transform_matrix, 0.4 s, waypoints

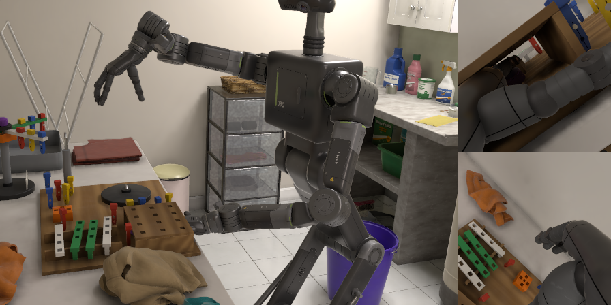R 584 -103 1213, 0 0 -100, 100 0 0, 96, tips 15 -12 123, 21 106 124, 4 106 125, -13 107 122, -28 104 102. L 484 -33 774, 53 -28 -80, -74 31 -60, 96, tips 123 -19 41, 27 -144 97, 3 -149 106, -17 -145 97, -39 -123 85. Base. Camera 1096 1316 1542, -50 -81 -30, -86 51 4
right matrix: 0.000 1.000 -0.002 0.584 1.000 0.000 0.003 -0.103 0.003 -0.002 -1.000 1.213; gripper: 0.096; thumb: 0.015 -0.012 0.123; index: 0.021 0.106 0.124; middle: 0.004 0.106 0.125; ring: -0.013 0.107 0.122; little: -0.028 0.104 0.102
left matrix: -0.418 -0.741 0.525 0.484 -0.907 0.309 -0.284 -0.033 0.048 -0.595 -0.802 0.774; gripper: 0.096; thumb: 0.123 -0.019 0.041; index: 0.027 -0.144 0.097; middle: 0.003 -0.149 0.106; ring: -0.017 -0.145 0.097; little: -0.039 -0.123 0.085
base: 0.000 0.000 0.000

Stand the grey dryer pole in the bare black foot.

right matrix: 0.000 1.000 -0.001 0.583 1.000 0.000 -0.001 -0.102 -0.001 -0.001 -1.000 1.214
left matrix: -0.412 -0.750 0.518 0.437 -0.910 0.312 -0.273 -0.023 0.043 -0.583 -0.811 0.766; thumb: 0.123 -0.018 0.042; index: 0.027 -0.144 0.096; middle: 0.006 -0.134 0.119
